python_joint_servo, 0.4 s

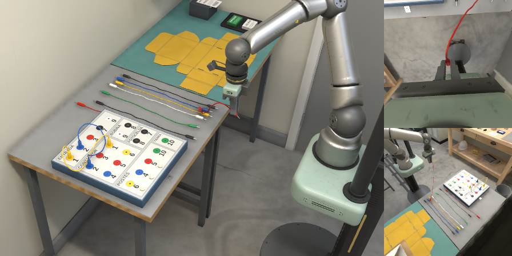R joints 49 35 96 116 146 -74 57, 385 154 250, -7 -1 -100, 4 -100 0, 11. Torso joints 493. Camera 0 1363 1284, 30 -68 -67, -89 -45 6
arm.servo_j([0.863, 0.614, 1.668, 2.029, 2.556, -1.296, 1.003])
arm.gripper.move(0.011)
torso.move(0.493)

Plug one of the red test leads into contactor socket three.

arm.servo_j([0.546, 0.661, 1.413, 1.846, 2.365, -1.209, 1.051])
arm.gripper.move(0.000)
